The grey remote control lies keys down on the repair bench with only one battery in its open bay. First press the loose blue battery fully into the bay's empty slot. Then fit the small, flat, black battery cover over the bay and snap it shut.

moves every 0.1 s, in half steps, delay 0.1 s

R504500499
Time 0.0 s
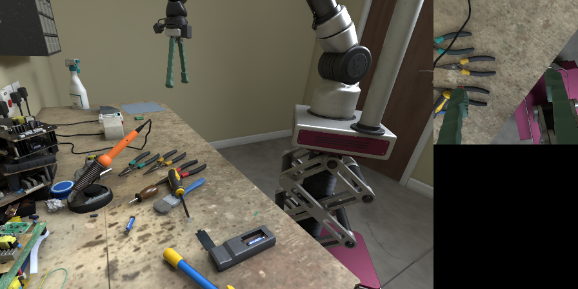C524 R471531437500600500531499595096e554429433

R510502481498492501500
R520506456498482501500
R528512426496468501500
R532520403492456503500
R527526394491446503500
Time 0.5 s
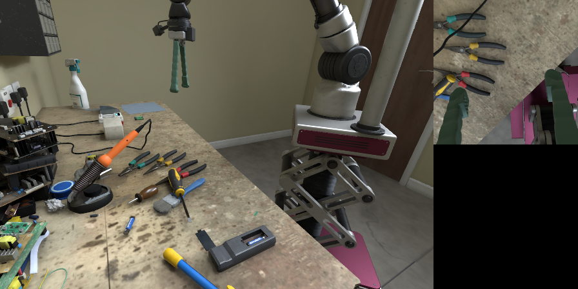C524 R476534422500600497508503600096e556427431

R521530390489440504460
R514532393489442504460
R510534394489440506460
R506536400488440509460
R502538401489438510468
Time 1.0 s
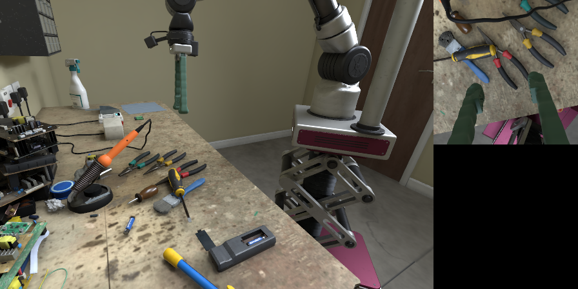C524 R478545390500599486447512584046e552432426

R496538403489440510500
R492540405490442512500
R488544404488440515500
R486544405488440515500
R481548407488442515500
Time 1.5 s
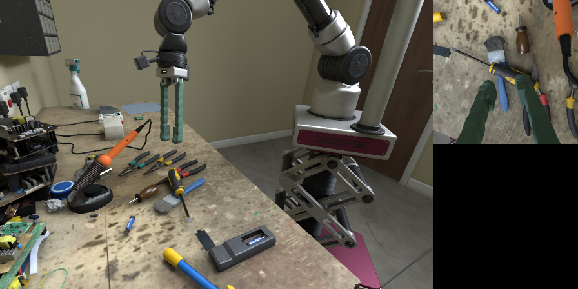C524 R475555367499597478411510545025e541444421

R477552404489442517500
R471556404490444519500
R466558408490448519500
R465556423490460514500
R466548442493474511500
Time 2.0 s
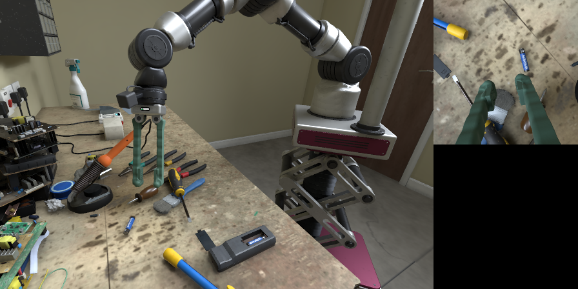C524 R465572340500595468400498494025e529468411

R471536462496486508500
R481524477
R492514490499500503500
hold
hold
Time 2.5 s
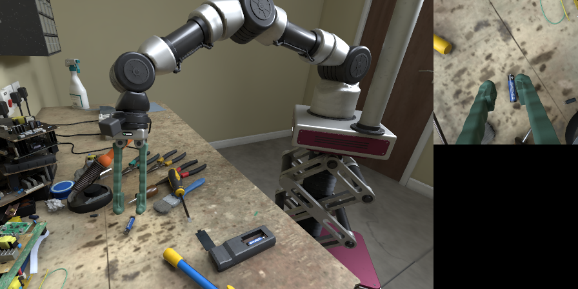C524 R461577335499595467401495490025e526480407

hold
hold
hold
R506496500
hold
hold
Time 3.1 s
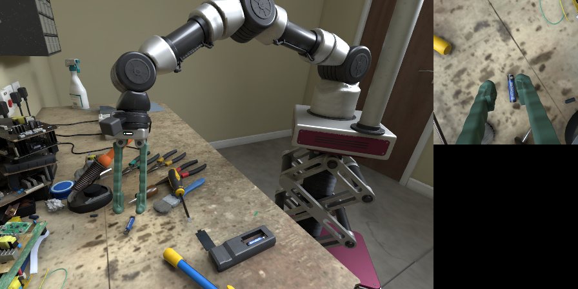C524 R461577336499594467401495490025e526479407

R504500500
R500514496499506498500
R497528491499510498500
R496538489499512498500
R498540490499512498500
R502532493500508500500
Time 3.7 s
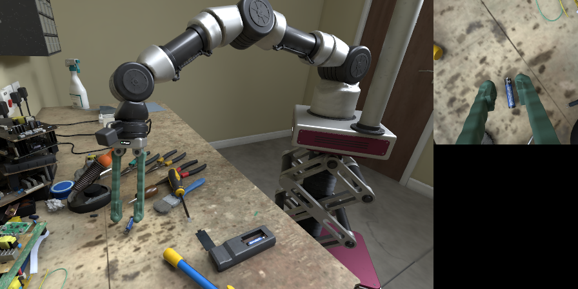C524 R459584334498594467400497497025e525487404

R503520497
R504512499
R504506499
R506504500
hold
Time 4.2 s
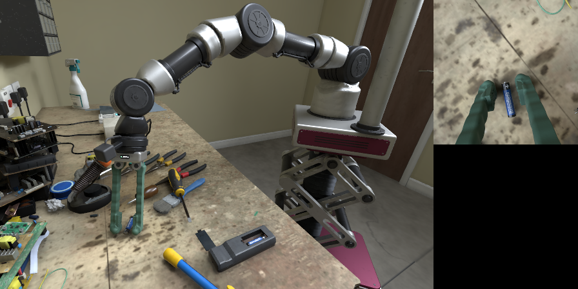C524 R459588333497594467400497500025e525489403

hold
R506504500500500500482
hold
hold
R502504499
hold
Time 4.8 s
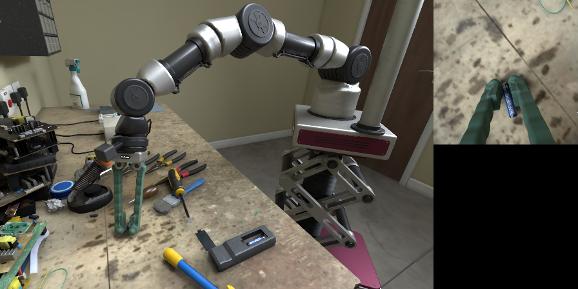C524 R459588333498594467400497500008e525489403

hold
hold
Re498534490
hold
Re500534487
